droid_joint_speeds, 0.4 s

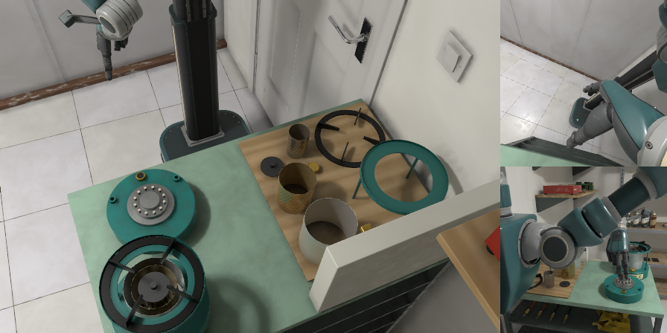R joints -11 128 2 128 -52 91 43, 274 -335 297, 9 -22 -97, -99 10 -11, 96, tips 15 -12 123, 23 106 124, 6 106 125, -10 40 66, -22 39 59. Torso joints 804. Base. Camera 1228 -383 1212, -50 23 -84, 38 92 3

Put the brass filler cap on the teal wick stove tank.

[0.42, -0.61, -0.39, -0.18, 0.76, -0.85, -0.15, 0.00, 0.000, 0.000, 0.000, 0.000, 0.000, 0.000, 0.000, 0.000, 0.000, 0.000, 0.000, 0.000, 0.000, 0.000, 0.000, 0.000, 0.000, 0.000, 0.000]
